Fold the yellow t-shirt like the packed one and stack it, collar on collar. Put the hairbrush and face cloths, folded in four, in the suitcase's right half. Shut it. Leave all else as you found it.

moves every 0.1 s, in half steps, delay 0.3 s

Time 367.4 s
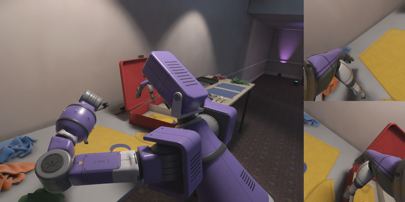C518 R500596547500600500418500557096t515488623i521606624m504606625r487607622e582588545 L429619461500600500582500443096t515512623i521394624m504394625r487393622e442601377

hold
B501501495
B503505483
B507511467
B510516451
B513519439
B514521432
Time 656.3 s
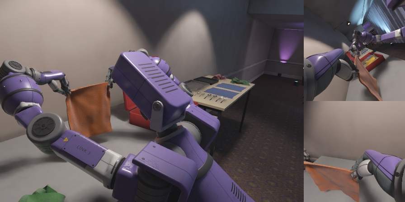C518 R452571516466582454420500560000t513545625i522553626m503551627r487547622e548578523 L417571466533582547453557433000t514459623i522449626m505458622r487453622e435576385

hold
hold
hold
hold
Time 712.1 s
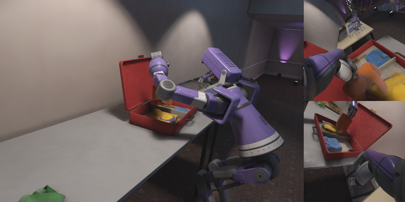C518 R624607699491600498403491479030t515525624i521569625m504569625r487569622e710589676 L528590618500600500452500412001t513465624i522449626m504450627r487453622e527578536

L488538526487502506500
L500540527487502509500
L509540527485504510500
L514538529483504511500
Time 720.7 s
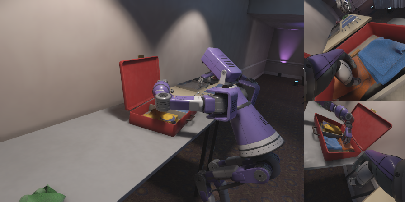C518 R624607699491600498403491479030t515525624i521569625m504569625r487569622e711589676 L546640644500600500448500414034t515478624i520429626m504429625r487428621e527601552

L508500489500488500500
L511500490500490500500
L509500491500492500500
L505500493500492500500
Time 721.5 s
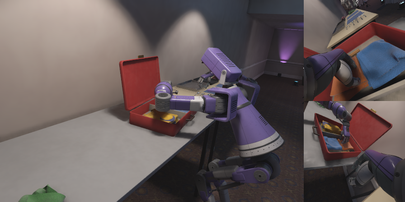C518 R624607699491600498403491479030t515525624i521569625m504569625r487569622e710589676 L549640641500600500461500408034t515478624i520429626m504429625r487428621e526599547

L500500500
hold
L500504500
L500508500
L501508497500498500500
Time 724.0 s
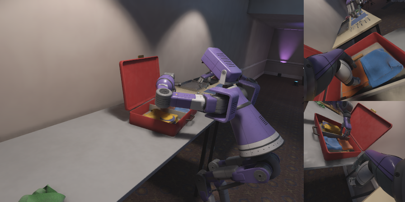C518 R624607699491600498403491479030t515525624i521569625m504569625r487569622e711589676 L549623634500600501466501406034t515478625i520429626m504429625r487428621e525592542

L475456450
L476462447499504498500
L475466445
L477474449500504500500e507490459
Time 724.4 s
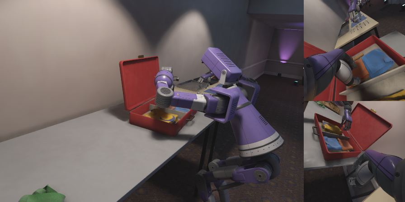C518 R624607699491600498403491479030t515525624i521569625m504569625r487569622e711589676 L544612625500600500464500407034t515478625i520429626m504429625r487428621e526588535

L484480459
L490488471
L496494487
hold
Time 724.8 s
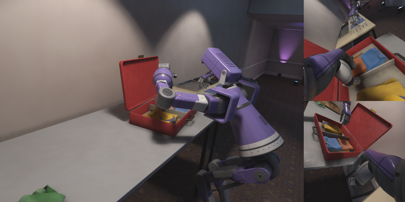C518 R624607699491600498403491479030t515525624i521569625m504569625r487569622e710589676 L539606614500600501461501408034t515478625i520429626m504429625r487428621e527587526

hold
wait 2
B500501500
B500503501
B500506501
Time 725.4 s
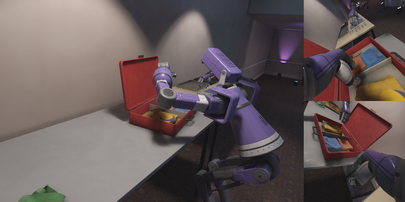C518 R624607699491600498403491479030t515525624i521569625m504569625r487569622e710590677 L538604612500600501461500408034t515478625i520429626m504429625r487428621e527586523

B500508502
B500510502
B499511503
B499513503
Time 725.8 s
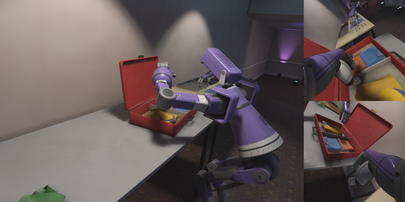C518 R622607698491600498403491478030t515525624i521569625m504569625r487569622e709590676 L537604610500600500461500408034t515478625i520429626m504429625r487428621e527586522

B500515503
B500516503
B500518504
B499520504
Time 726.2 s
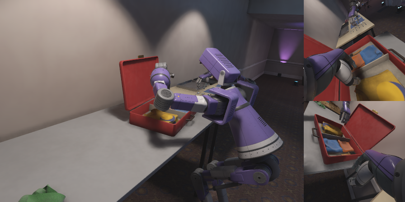C518 R618607694491600498403491478030t515525624i521569625m504569625r487569622e706590673 L534604605500600500462500407034t515478625i520429626m504429625r487428621e524586517

B499522505
B499523505
B499525506
B499526506
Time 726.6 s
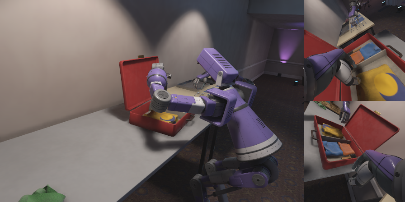C518 R611607687491600498403491477030t515525624i521569625m504569625r487569622e699590667 L528604598500600500463500407034t515478625i520429626m504429625r487428621e519586510

B499528506
B499529506
B499530506
B499532507
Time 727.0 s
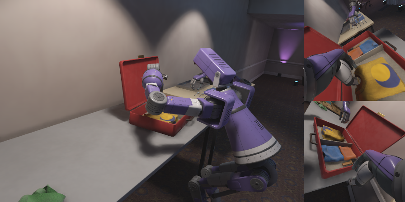C518 R602607678491600498404491475030t515525624i521569625m504569625r487569622e691590660 L520604588500600500465500406034t515478625i520429626m504429625r487428621e514586500

B499533507
B499534508
B499536508
B499536508
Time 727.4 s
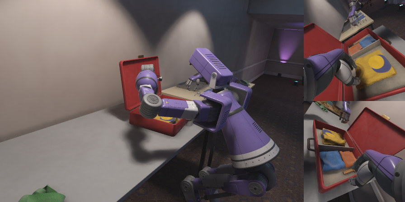C518 R591607667491600498404491473030t515525624i521569625m504569625r487569622e681590651 L511604575500600500467500406034t515478625i520429626m504429625r487428621e506586488

B499537508
B499538508
B499538508
B499540509
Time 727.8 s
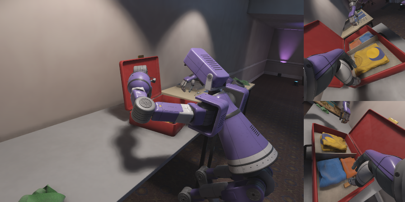C518 R579607654491600498405491471030t515525624i521569625m504569625r487569622e669590640 L501604560500600500469500405034t515478625i520429626m504429625r487428621e498586473

B498540509
B498541509
B499541509
B499541509
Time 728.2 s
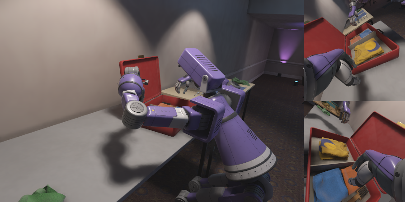C518 R566607640492600497406491468030t515525624i521569625m504569625r487569622e656590628 L490604544500600500471500404034t515478625i520429626m504429625r487428621e490586457

B499541509
B498542509
B498542509
B499542509
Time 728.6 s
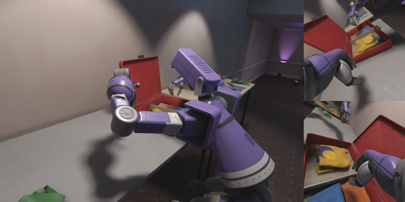C518 R552607624492600497406491466030t515525624i521569625m504569625r487569622e643590615 L479605526500600500474500403034t515478625i520429626m504429625r487428621e481586439

B499542509
B499542509
B498542509
B498542509
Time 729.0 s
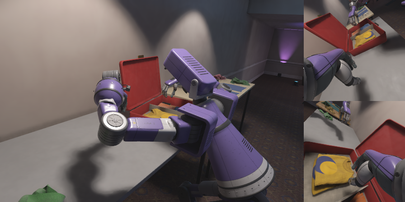C518 R539607608492600497407491463030t515525624i521569625m504569625r487569622e630590601 L469604508500600501476500403034t515478625i520429626m504429625r487428621e473586421

B499540509
B499541509
B499540509
B498540509
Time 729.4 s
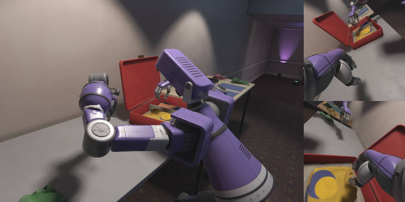C518 R527607591492600497408491461030t515525624i521569625m504569625r487569622e618590587 L459604489500600500479500402034t515478625i520429626m504429625r487428621e466586403

B498539508
B499538508
B499537508
B499535508
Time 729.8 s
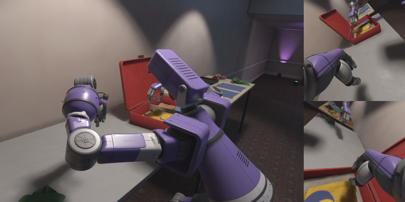C518 R515607575492600497409491459030t515525624i521569625m504569625r487569622e606590573 L450605471500600500482500402034t515478625i520429626m504429625r487428621e459586385

B499535508
B499534507
B499533507
B499532507
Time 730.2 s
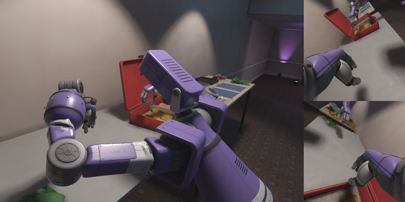C518 R504607560492600496410491456030t515525624i521569625m504569625r487569622e595590560 L442604455500600500484500401034t515478625i520429626m504429625r487428621e453586368

B499530507
B499528506
B499527506
B499526506
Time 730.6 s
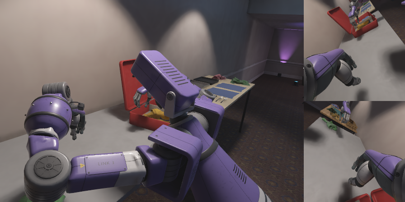C518 R495607546492600496411491455030t515525624i521569625m504569625r487569622e586590548 L435605440500600500486500401034t515478625i520429626m504429625r487428621e448586353

B499525505
B499523505
B500521504
B500519504
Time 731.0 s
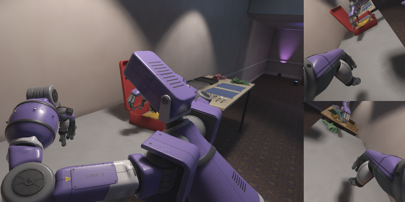C518 R488607534492600496412491453030t515525624i521569625m504569625r487569622e579590538 L430605427500600500488500401034t515478625i520429626m504429625r487428621e444586341

B500517504
B499516504
B499514503
B499512502
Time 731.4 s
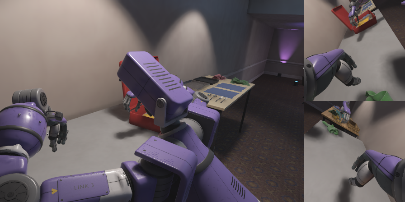C518 R483607526492600496413491452030t515525624i521569625m504569625r487569622e573590530 L426605418500600500489500401034t515478625i520429626m504429625r487428621e441586331

B500510502
B500509502
B500507502
B500505501
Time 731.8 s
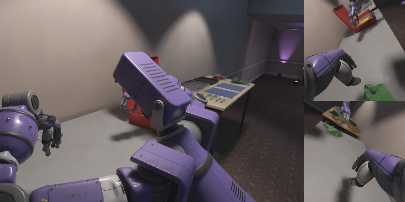C518 R480607520492600496413491451030t515525624i521569625m504569625r487569622e570590524 L423604411500600501490500401034t515478625i520429626m504429625r487428621e439586324

hold
hold
hold
hold
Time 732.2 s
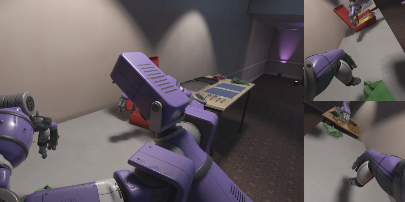C518 R478607517492600496413491451030t515525624i521569625m504569625r487569622e568590522 L422604408500600501490500400034t515478625i520429626m504429625r487428621e438586321

hold
L493514495497494499500t500498500i501502500m500502501r500502500
L485530487493488499500t500494499i500503500m500501500
L477546480488480499500t500498500i500502500m500502500
L473554477487476500500
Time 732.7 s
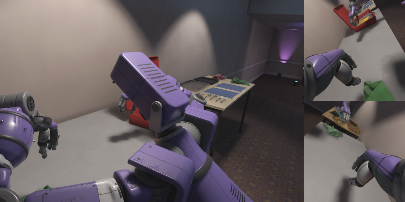C518 R478607517492600496413491451030t515525624i521569625m504569625r487569622e568590522 L422604409500600500490500400034t515478625i520429626m504429625r487428621e438586321

L473562473484472499500t500501500
L474562470482472500500
L476558469481472498500
L478556469483472497500
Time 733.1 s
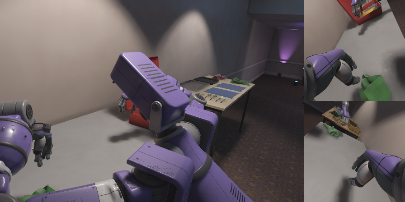C518 R478607517492600496413491451030t515525624i521569625m504569625r487569622e568590522 L418613405501600493503493400029t515475625i521431626m504431625r488430621e439588319

L485556474485474496500e503504496
L492552484487480497500
L497540495493490499500
L500532500
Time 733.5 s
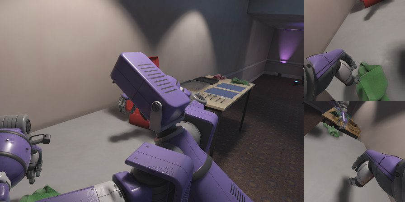C518 R478607517492600496413491451030t515525624i521569625m504569625r487569622e568590521 L413626398505598481523480405029t515475624i521431626m504431625r488430621e440591317

L500518500
hold
hold
hold
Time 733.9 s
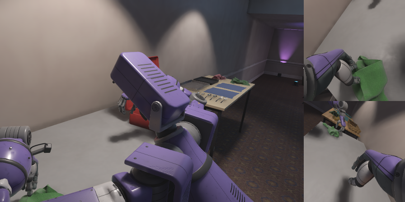C518 R478607517492600496413491451030t515525624i521569625m504569625r487569622e568590521 L412635396509597476532474409029t515475624i521431626m504431625r488430621e440593316

L500512500
L500522500
L500526500
L500520500
L500514500
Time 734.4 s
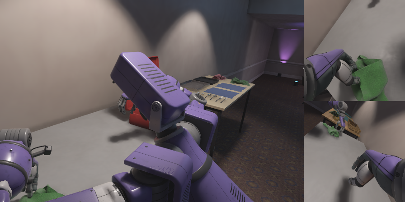C518 R478607517492600496413491451030t515525624i521569625m504569625r487569622e568590522 L412636396508597476531474409029t515475624i521431626m504431625r488430621e441593316

hold
L500504500
hold
L500500500
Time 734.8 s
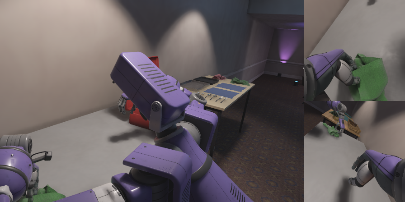C518 R478607517492600496413491451030t515525624i521569625m504569625r487569622e568590522 L412641396508597476531474409029t515475624i521431626m504431625r488430621e441595316

hold
hold
L500502500508500503500
L501504497513500505500
L502506495516500505500
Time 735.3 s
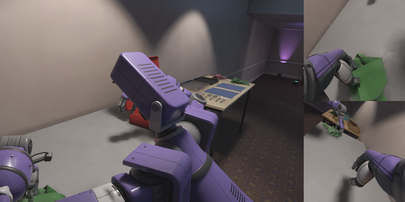C518 R478607517492600496413491451030t515525624i521569625m504569625r487569622e568590522 L412641396508597476531474409029t515475624i521431626m504431625r488430621e441595316

L503504496513500505500
L502504499508500503500
hold
L500500500
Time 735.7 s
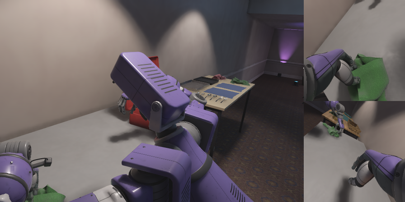C518 R478607517492600496413491451030t515525624i521569625m504569625r487569622e568590522 L412642395505599485532484407029t515475624i521431626m504431625r488430621e443596312

hold
Lt500497500i500503500m500503500r500502500
Lt500495500i500506500m500505500r500504500
Lt500495500m500505500r500504500
Lt500495500i500505500m500505500r500504500
Lt501492498i500505499m500502499r500507500
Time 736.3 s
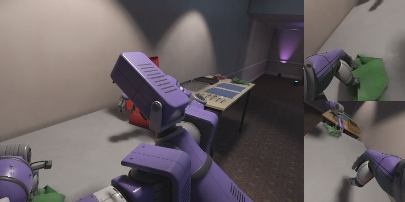C518 R478607517492600496413491451030t515525624i521569625m504569625r487569622e568590522 L412642395505599487532486406028t515474624i521432626m504432625r488431621e445596310

Lt502476491i500514495m500507497r500508500
Lt504466484i499520492m500510496r500507500
Lt502478490i499513495m500507498
Lt502484493i499511496m500503499
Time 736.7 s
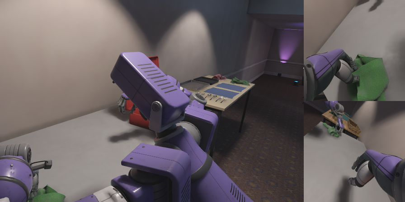C518 R478607517492600496413491451030t515525624i521569625m504569625r487569622e568590522 L412642395505599487532486406014t515468624i521439625m504438625r487437621e445596310

Lt501488495i500509497m500502500r500502500
Lt501493497i500507498m500501500r500502500
Lt501491497i500508498r500502500
Lt503478490i500516494m500506498
Lt505464479i499524489m501510496r500501500
Lt505464478i499525488m501511495r500501500
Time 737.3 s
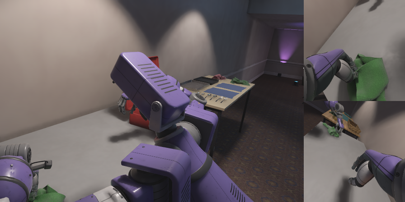C518 R478607517492600496413491451030t515525624i521569625m504569625r487569622e568590522 L412642395505599487532486406002t516460622i520443624m504443624r487445621e445596310

Lt505463477r500502500
Li498526487m500510495r500502500
Lt505463477i499527487r500502500
hold
Lt505463476i498528486m501511495r500501500
Lt505462476r500501500
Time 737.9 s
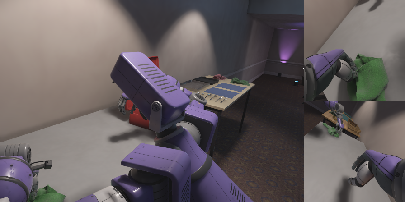C518 R478607517492600496413491451030t515525624i521569625m504569625r487569622e568590522 L412642395505599487532486406000t516458622i521443625m504446623r487448622e445596310

L500494500m500511495
L501484497503502501500i498528486r500501500
L501472497508506503500r500501500
L501462497511508504500t505461476i498529486r500501500
L502456499511510504500m501511495r500501500
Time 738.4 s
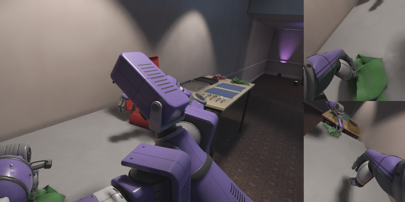C518 R478607517492600496413491451030t515525624i521569625m504569625r487569622e568590522 L412641395505599487532486406000t517458622i521443625m504446624r487449622e445596310

L501454502513512503500t505460475r500501500
L501456502514512502500i498530485r500501500
L499456503514514502500m502511494r500501500
L500456504515514504500r500501500
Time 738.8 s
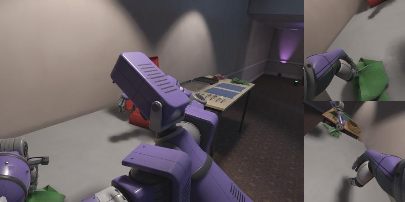C518 R478607517492600496413491451030t515525624i521569625m504569625r487569622e568590522 L413633395501600495526494404000t517458623i521443626m503448624r487450622e447595308

L501460506514512502500t505459474
L501468506512510501500e503490496
L498478505507506501500
L499486503505504502500
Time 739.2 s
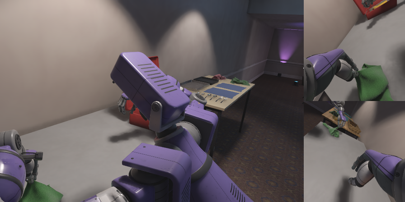C518 R478607517492600496413491451030t515525624i521569625m504569625r487569622e568590521 L412624396499600505517505402000t517459623i521444626m503448624r487451622e448594306

hold
hold
L500500500
hold
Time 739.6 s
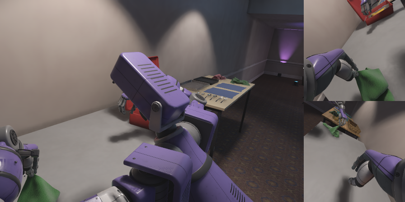C518 R478607517492600496413491451030t515525624i521569625m504569625r487569622e568590522 L412619398499599511512511401000t517458623i521443626m503448624r487452622e448592306

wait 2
L500498500
R497502499496504500500 L499488503502502499500
R496502500489510501500 L499476503504506500500
R491504500485514501500 L499464507507508501500
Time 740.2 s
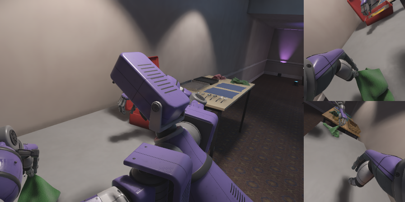C518 R478607517492600496413491451030t515525624i521569625m504569625r487569622e568590522 L412619398499599511512511401000t517458623i521443626m503448624r487452622e448592306

R489504501480518501500 L500454509509510500500
R488506499479520502500 L500450513511510499500
R489506501479520502500 L500450513512510501500
R490506498479520502500 L501452515512510501500
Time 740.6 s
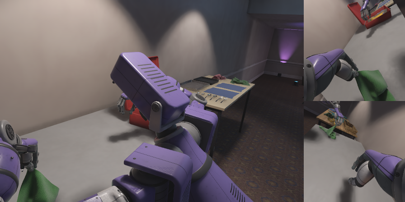C518 R477608517491599488410487458030t515525624i521569625m504569625r487569622e568590521 L412613399499599515508515401000t517458623i521443626m503448624r487452622e448592307

R490506498479520502500 L500452518511512499500
R490506498479520502500 L501454520509512500500
R488506499479520502500 L501454520509510500500
R491506500479518502500 L500454522511510499500e488486517
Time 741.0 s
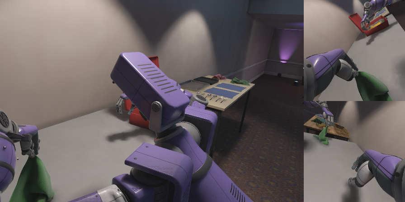C518 R474609516487596474405481475030t515525624i521569625m504569625r487569622e570591521 L412603402500597523500523403000t517458623i521443626m503449624r487452622e445591309

R490506498479518502500 L500452522512510501500
R490506498479520502500 L502454526511510499500
R490506498479520502500 L501452529510510497500
R490506498480518501500 L502454532510510497500
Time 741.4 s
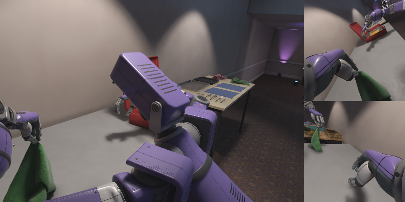C518 R472610515482590461403477492030t515525624i521569625m504569625r487569622e572591520 L412593407503595530493530405000t518458623i521443626m503449624r487452622e442588314

R490506498481518503500 L503452534509508500500
R490506498481518503500 L502456535509508500500
R493506499481518503500 L502456537508508498500
R492506497482516500500 L503460538508508498500
